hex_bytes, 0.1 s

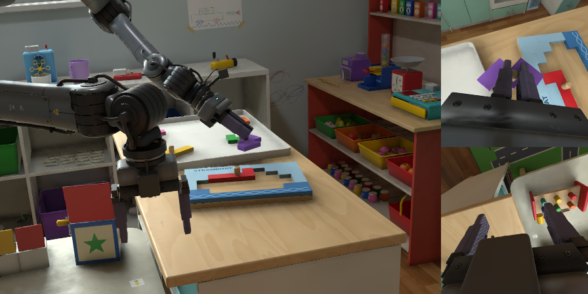R -132 427 895, 3 100 4, -99 3 -14, 94. L 41 427 1437, 77 59 -25, -31 1 -95, 14. Base. Camera 522, -2 31 95, 100 5 0

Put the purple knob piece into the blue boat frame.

8008008008008008000008688D08A073E80589CFFF800800800
